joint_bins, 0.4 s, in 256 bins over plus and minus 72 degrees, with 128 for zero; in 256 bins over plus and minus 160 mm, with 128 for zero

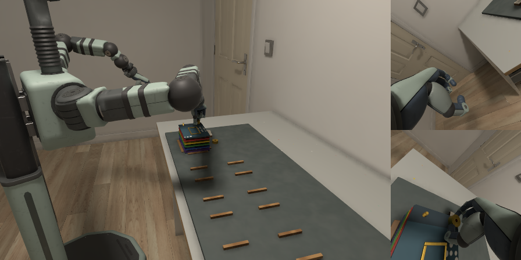R joints 103 49 84 106 56 5 -68, 531 -147 83, 1 1 -100, 81 59 1, 11, tips 13 23 91, 15 54 92, 5 38 54, -8 36 48. L joints 148 56 37 117 49 0 -44, 501 278 136, 0 0 -100, -99 17 0, 15, tips 14 -20 91, 14 -59 92, 5 -36 62, -8 -34 55. Torso joints 630. Base. Camera -69 -931 469, 55 74 -39, 79 -61 -2

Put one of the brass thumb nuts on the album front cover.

130 124 126 132 136 141 154 30 128 126 129 127 132 130 128 128 129 128 128 128 128 128 128 128 128 128 128 49 128 128 128 128 128 128 128 128 128 128 128 128 128 128 128 128
